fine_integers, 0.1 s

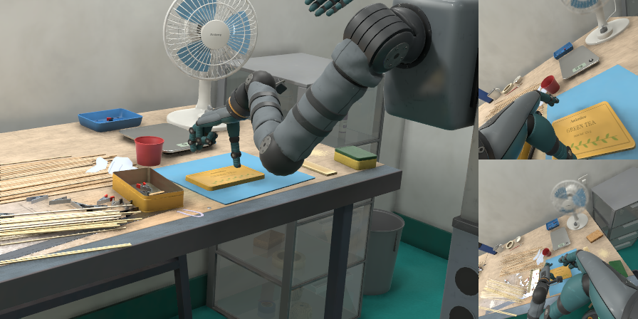R 406 -60 428, 6 84 -55, 84 -33 -42, 96, tips 15 -12 123, 21 106 124, 4 106 125, -13 107 122, -28 104 102. L 539 100 65, 12 -3 -99, -98 -18 -11, 96, tips 15 13 123, 24 -104 125, 6 -106 125, -10 -40 66, -22 -39 59. Camera -729 1229 584, 69 -66 -30, -67 -74 6
40590,-6016,42846,-19610,-10372,-6323,9600,1494,-1202,12307,2112,10563,12425,394,10631,12533,-1255,10666,12163,-2815,10435,10224,53893,9953,6499,-23707,19760,-1758,9600,1495,1254,12290,2365,-10396,12491,635,-10605,12538,-973,-3987,6577,-2151,-3895,5944

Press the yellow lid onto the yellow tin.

40625,-6030,42830,-19613,-10380,-6333,9600,1492,-1200,12307,2113,10562,12425,393,10631,12533,-1256,10666,12164,-2816,10434,10224,53464,8407,4832,-22788,21300,-794,9600,1504,1250,12294,2377,-10618,12407,627,-10596,12522,-977,-3986,6588,-2133,-3898,5952
